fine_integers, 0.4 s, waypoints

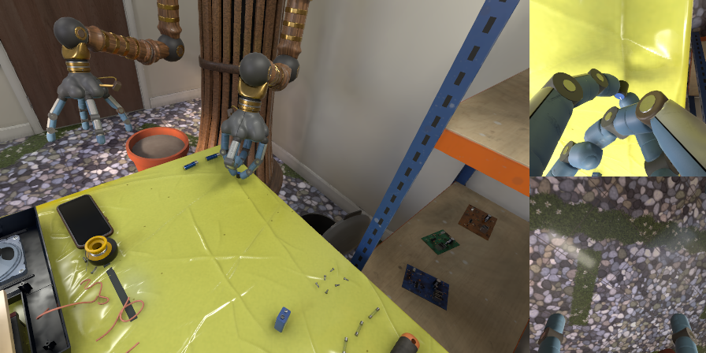R 527 -361 799, 29 10 -95, 70 -70 14, 195, tips 0 -110 179, 109 0 179, 0 109 179, -109 0 179. L 621 132 802, 31 -6 -95, -93 19 -31, 0, tips 0 -27 139, 12 1 179, 0 -33 124, -15 1 181. Camera 1251 230 1331, -76 -2 -65, -11 99 10
52679,-36116,79933,28405,11991,4921,19540,0,-10957,17893,10939,2,17899,1,10939,17899,-10939,2,17899,62118,13222,80244,-18441,22614,-3640,0,0,-2692,13947,1245,141,17892,13,-3347,12424,-1544,79,18054

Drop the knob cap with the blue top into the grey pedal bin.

52653,-36130,79941,28403,11989,4924,19540,0,-10955,17894,10935,2,17900,1,10935,17900,-10935,2,17900,58752,17915,84799,-19919,21050,-3761,0,0,-3428,12225,911,-276,17737,18,-3388,13191,-170,-124,17253
